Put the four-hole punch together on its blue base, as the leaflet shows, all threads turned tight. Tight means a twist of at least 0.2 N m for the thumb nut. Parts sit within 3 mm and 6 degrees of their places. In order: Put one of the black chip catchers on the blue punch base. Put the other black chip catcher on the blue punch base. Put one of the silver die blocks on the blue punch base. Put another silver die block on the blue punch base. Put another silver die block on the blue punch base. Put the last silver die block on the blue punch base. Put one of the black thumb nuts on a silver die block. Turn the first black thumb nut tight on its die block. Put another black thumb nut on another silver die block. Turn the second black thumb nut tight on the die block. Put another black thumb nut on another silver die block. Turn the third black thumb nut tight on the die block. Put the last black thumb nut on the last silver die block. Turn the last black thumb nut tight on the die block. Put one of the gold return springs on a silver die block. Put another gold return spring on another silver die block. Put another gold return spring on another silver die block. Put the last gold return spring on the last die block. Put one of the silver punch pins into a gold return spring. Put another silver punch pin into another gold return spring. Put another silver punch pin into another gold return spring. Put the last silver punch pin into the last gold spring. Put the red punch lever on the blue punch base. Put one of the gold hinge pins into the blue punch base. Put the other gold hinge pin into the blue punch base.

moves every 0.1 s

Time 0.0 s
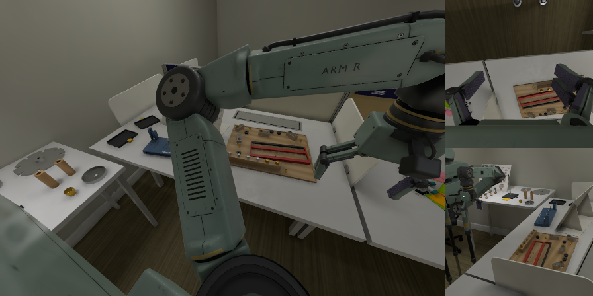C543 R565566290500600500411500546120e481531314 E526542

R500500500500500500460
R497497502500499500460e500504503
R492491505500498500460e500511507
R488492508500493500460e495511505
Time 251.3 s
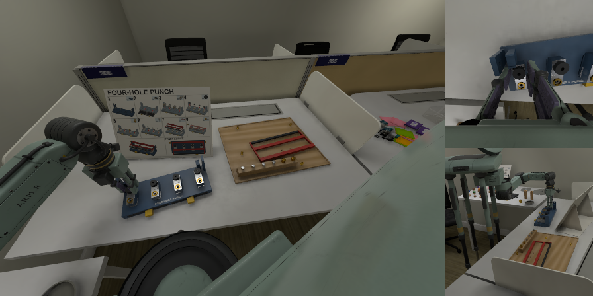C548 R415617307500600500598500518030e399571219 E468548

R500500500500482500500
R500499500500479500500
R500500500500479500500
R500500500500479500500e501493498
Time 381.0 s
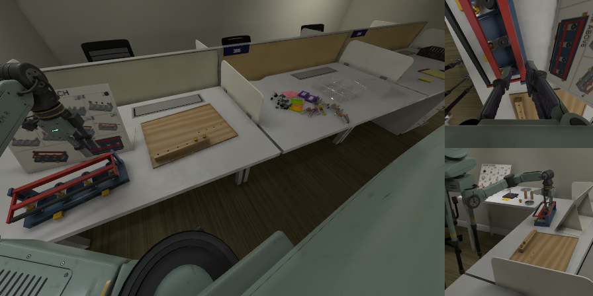C548 R378599337501600497471503596027e399558253 E469548

E593500
E618500
E628500
E619500
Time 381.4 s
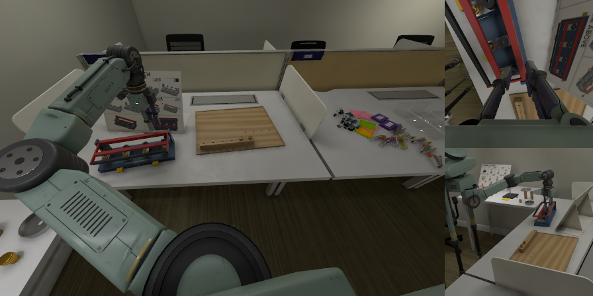C548 R434599376500600497513503599027e419558290 E494548

E592500
hold
hold
hold
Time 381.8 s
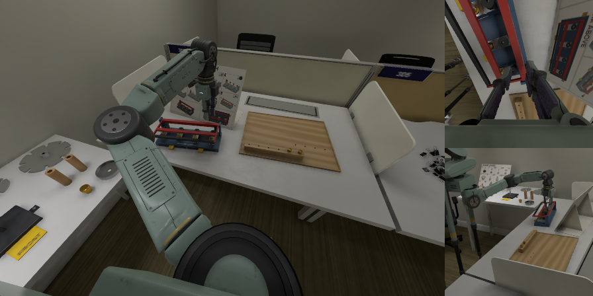C548 R483599387499600498543503590027e442558311 E511548

hold
hold
hold
hold
R510501496500503500500
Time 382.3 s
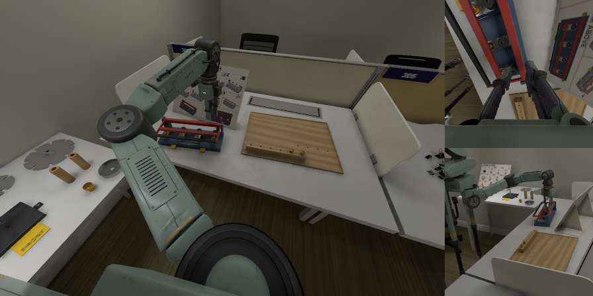C548 R484599388499600498544503590027e443558311 E512548

R522502492500507500500
R533503489500513500500
R539504486500517500500e507501506
R544505484500520500500e509500507
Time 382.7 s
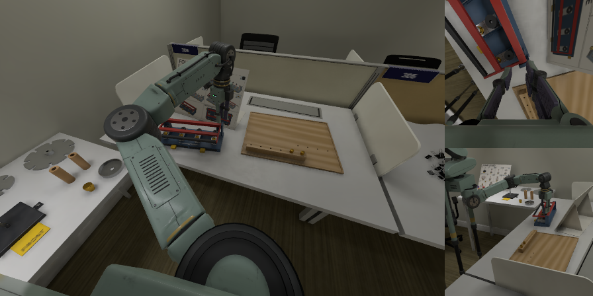C548 R498601382498600498560502580027e445559313 E512548

R547504484500520499500e512500509
R548505483500520499500
R548505483500520499500
R548505483500520499500e518504513
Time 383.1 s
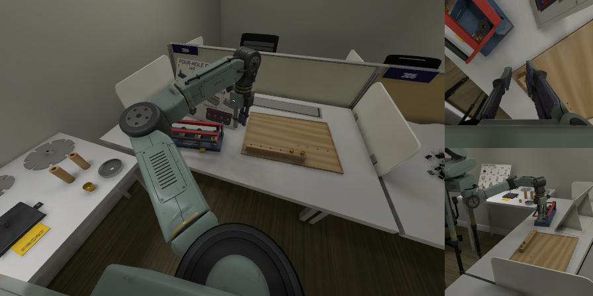C548 R518603375499600499581502559027e451560317 E512548

R548504483500520499500e520502513
R548504483500520500500e524500514
R549505483500520500500e526501514
R548505483500520499500e527503514
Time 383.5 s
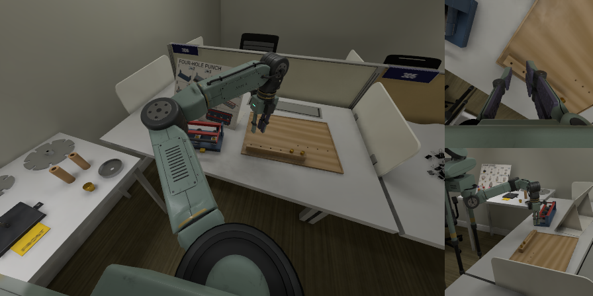C548 R538605368498600500594502534027e461560323 E512548

R548505483500520499500e527505513
R549504483500520499500e531503513
R549505483500520499500e533502512
R548505483500520499500e534502511
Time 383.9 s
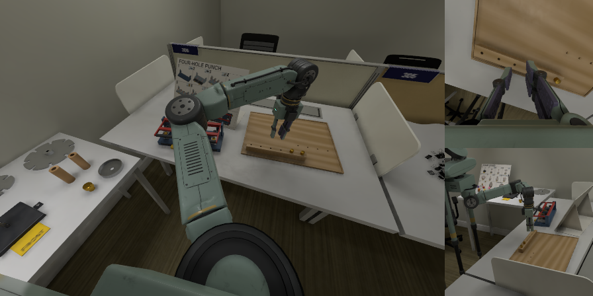C548 R558606361499600500600501505027e473561328 E512548

R546505483500519499500e535503510
R541508485500518499500e531505508
R533511488500515499500e526507506
R521514493500509499500e516508504
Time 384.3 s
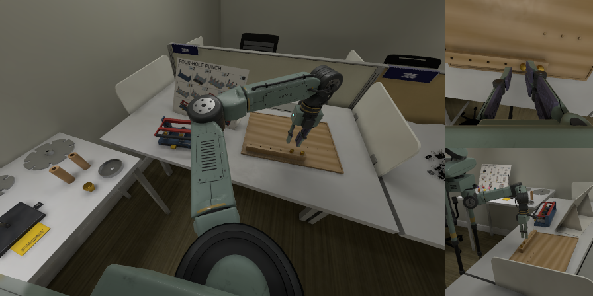C548 R573610355500600500598500482027e486563331 E512548

R512515496
R504510499
R500505500
hold
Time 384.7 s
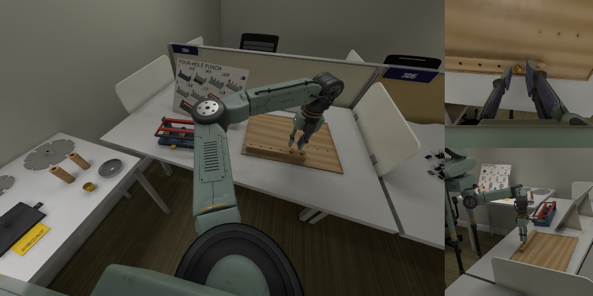C548 R575614354500600500598500481027e488565332 E512548

R500500500
hold
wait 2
R499510500500500501500
R499520501
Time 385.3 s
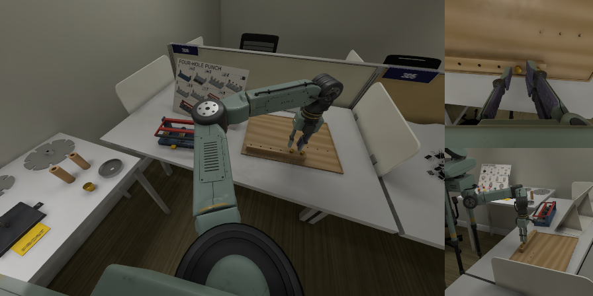C548 R575616354500600500598500481027e488566332 E512548

R499522501
R499515500
R499508500
hold
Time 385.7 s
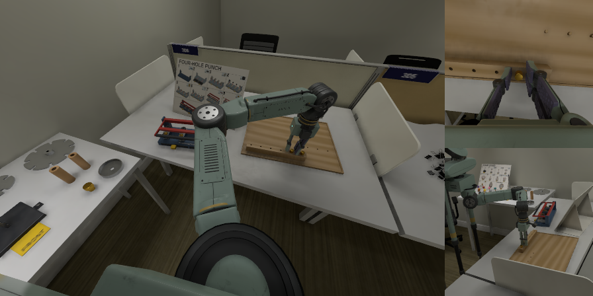C548 R575622354499600500598501481027e488570333 E512548

hold
R501499500500500500485
hold
hold
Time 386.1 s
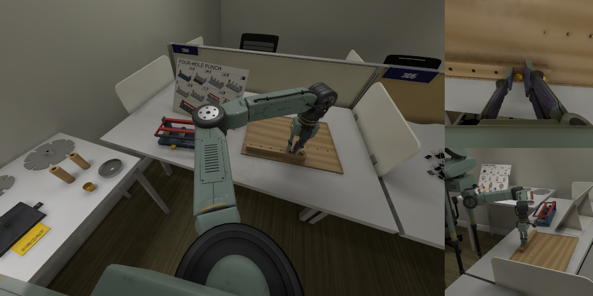C548 R575622354499600500598501481015e488570333 E512548

hold
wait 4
R500500499
hold
hold
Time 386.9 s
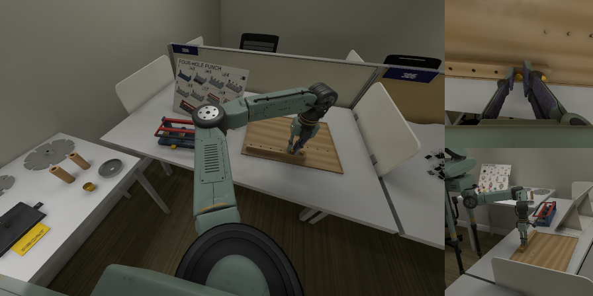C548 R575622354499600500598501481015e488570333 E512548

hold
R500498499507500498500e492492498
R500497498514500497500
R500495497518500497500
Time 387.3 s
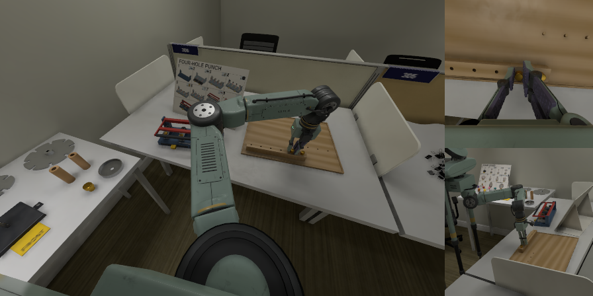C548 R575621354502599513598500481015e485567332 E512548

R500496498519500497500
R500496498519500496500
R499496497519500496500
R499496496520500496500
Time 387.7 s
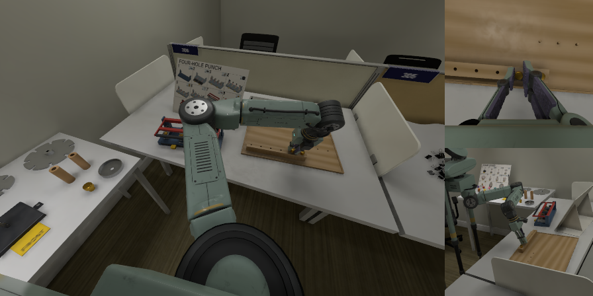C548 R575619353507592539598500481015e480564330 E512548

R499498497520500496500
R500500497519500497500e498490498
R500500497518500497500
R500500498511500498500
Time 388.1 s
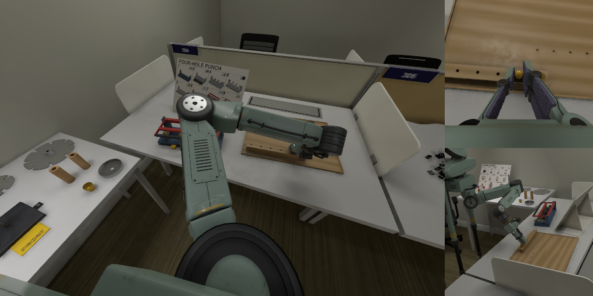C548 R574619351512578562598500481015e479560330 E512548

R500500499504501499500
hold
R500500500500500500500
R500500500501500500500
R500500500508500499500
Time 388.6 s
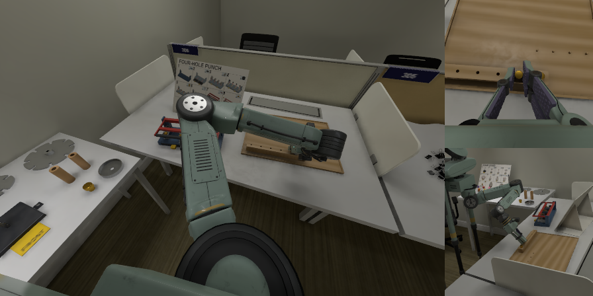C548 R574619351512577563598500480015e479560330 E512548

R500501499515500497500
R500501498519500496500
R500500498520500496500
R500500499520500496500
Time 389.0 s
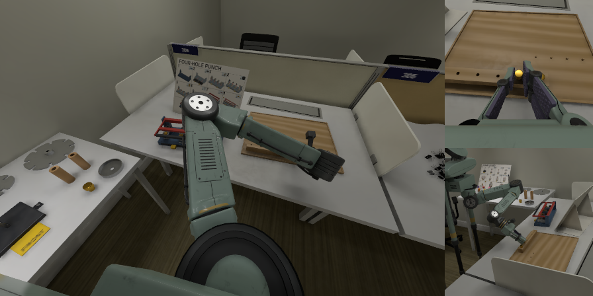C548 R574619351516559579598500480015e482560330 E512548

R500500499519500496500
R500501498519500497500
R500499497519500497500
R499489498515500497500
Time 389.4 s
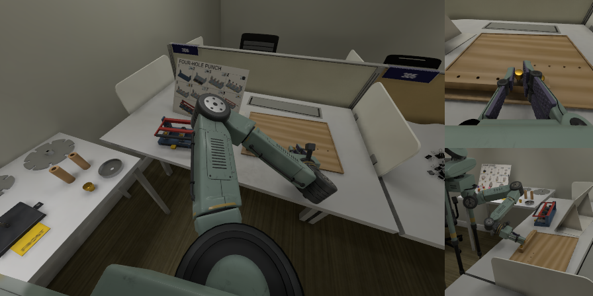C548 R574619350518534592598501480015e489562332 E512548

R497477500510500498500
R487465504
R476462507500499500500
R467468510495496497500e455474483
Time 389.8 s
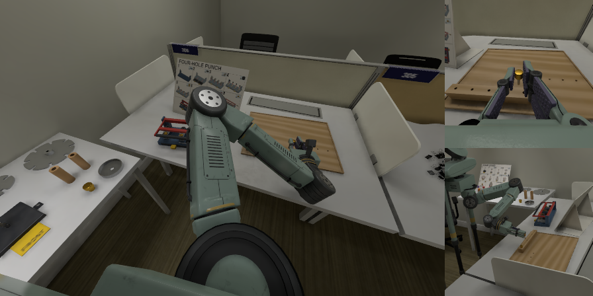C548 R569607351519527595598500481015e483555329 E512548

R463479511490493495500
R458488512487490493500
R453493514486490492500
R448496515487490491500
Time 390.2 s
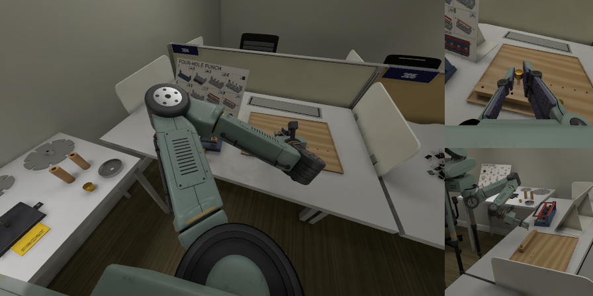C548 R553600356511541591599489493015e461551321 E512548

R445498516487490491500
R444499516488490491500
R445500516488490491500
R445500515489491491500
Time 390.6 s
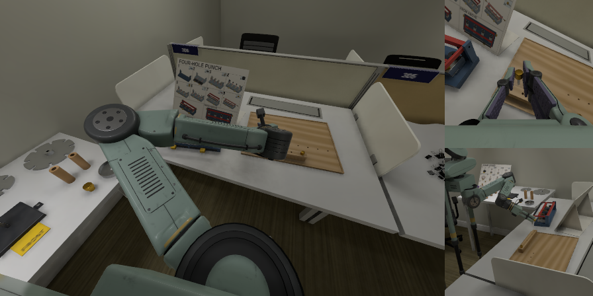C548 R530600363504555583597477510015e438555306 E512548

R444500516489491490500
R444499516490490490500
R446499515490490490500e473510461
R446499515490491489500e477510462
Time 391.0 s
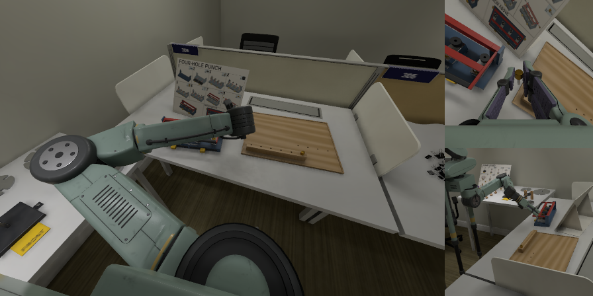C548 R507600369503567574590467527015e423561288 E512548

R444499516490491489500
R445499516491491488500
R446500516492490488500
R444500516492490488500
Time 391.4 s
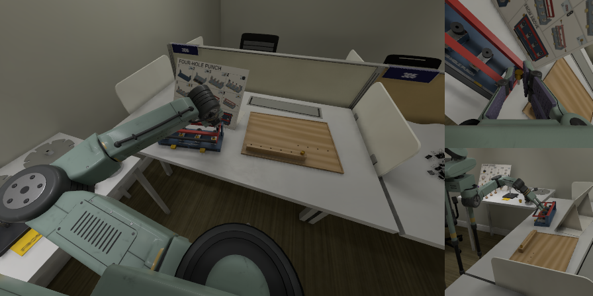C548 R485599376506576565579457543015e416567276 E512548

R445499515492490488500e494509485
R446499515493491488500e496507489
R445499516493490488500e497509493
R445499516493490487500e499512499
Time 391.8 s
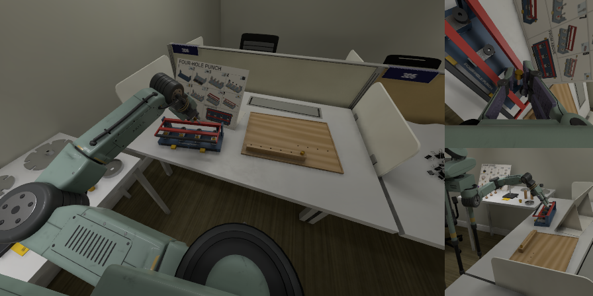C548 R462599383512581557564450558015e413572271 E512548

R445499516494490487500e500509501
R446499516495491487500
R445499516495490486500
R448501515495490486500
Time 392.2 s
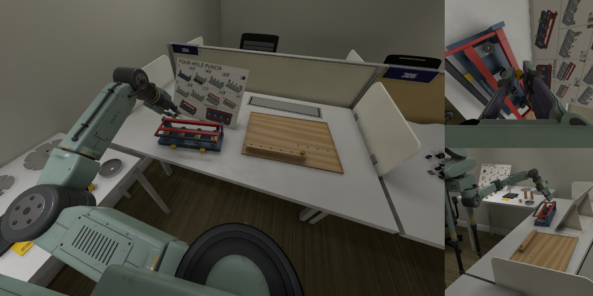C548 R440598390521583552545445570015e414576273 E512548

R449502515495490486500e505502516
R453504514496490485500e506500518
R457506513497490485500e507501519
R460512513498491488500e508504520
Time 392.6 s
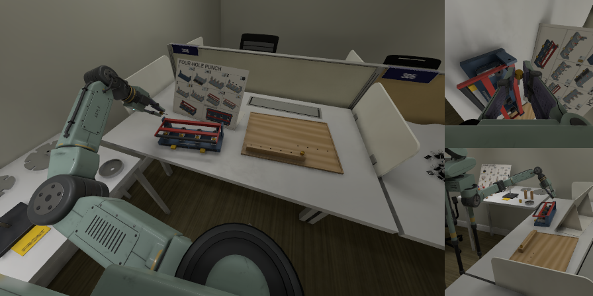C548 R420601396532581550522443579015e417577280 E512548

R463517511499494493500e508502520
R471524509
R483527505500498500500
R496522502
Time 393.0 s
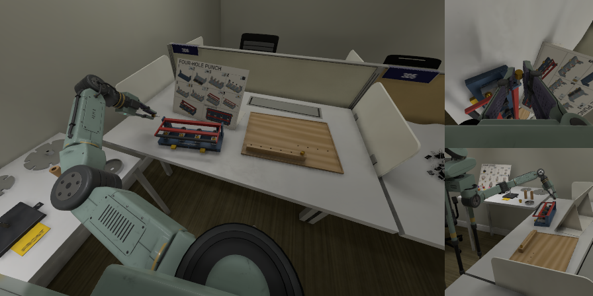C548 R409609399535579550514442581015e420580286 E512548

R504513500
R506504499
R503501499500501500500
hold
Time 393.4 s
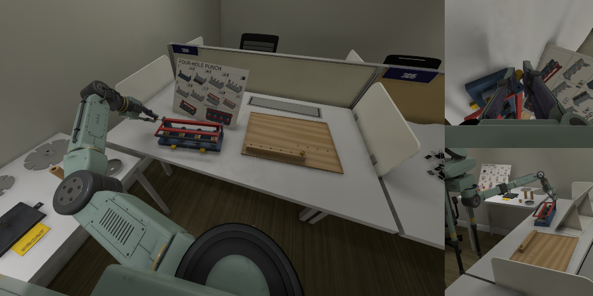C548 R410613399535579550514442581015e419582285 E512548

hold
hold
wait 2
R501500500499503494500
R502501500498506490500
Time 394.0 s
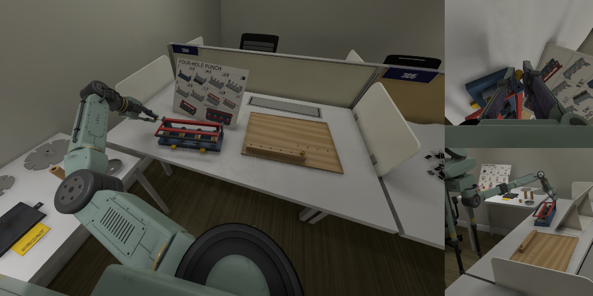C548 R410612399538578549514442581015e420582287 E512548

R504501500498505491500
R505500500
R505499499
R504500499
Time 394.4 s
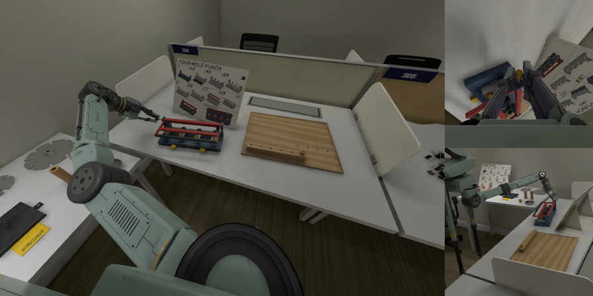C548 R412613399546576546513443581015e423582291 E512548

hold
hold
hold
R503500500
R506500499
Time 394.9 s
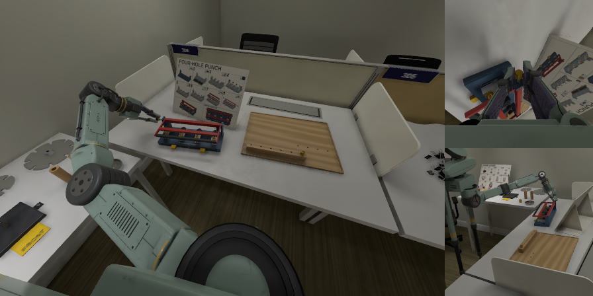C548 R413613399546576546513443581015e422583290 E512548

R506500499
R505500499
hold
hold
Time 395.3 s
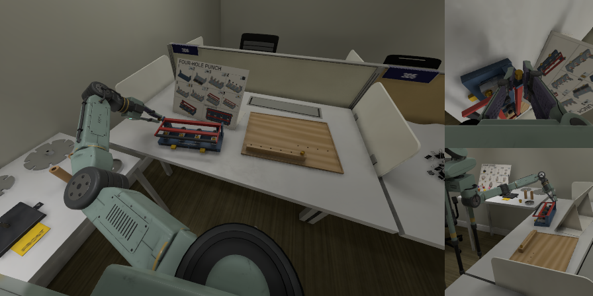C548 R415613398546576546513443581015e421584288 E512548

hold
R501500500500500500510
R501500500500500500506
R500500500
